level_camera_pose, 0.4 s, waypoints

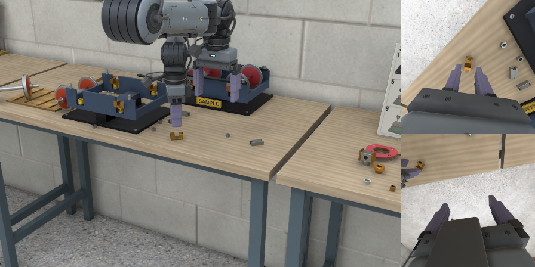R 40 428 1282, 0 100 0, 88 0 -47, 94. L -78 576 1466, 0 100 -1, -15 1 99, 33. Base. Camera 638, 0 39 92, 100 0 0
R510607570500600500588500453094 L480644616500600499485501599033 B500500500

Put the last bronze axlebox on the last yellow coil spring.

L481654617500600500485500599033
